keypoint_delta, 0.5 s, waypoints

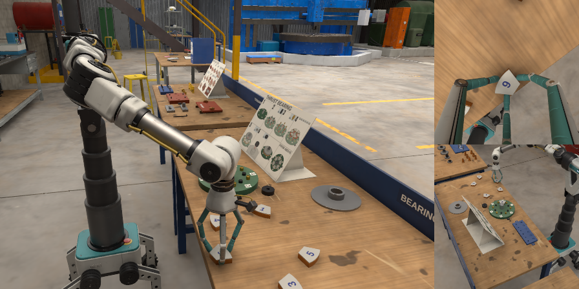R 19 595 703, 0 100 0, -84 0 -55, 47, tips 0 -26 200, 28 17 200, -27 16 200. Base. Camera 1434, 1 37 93, 100 -1 0

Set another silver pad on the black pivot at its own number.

R500448515480499493516499506t500515496i478487494m522487494 B500500500
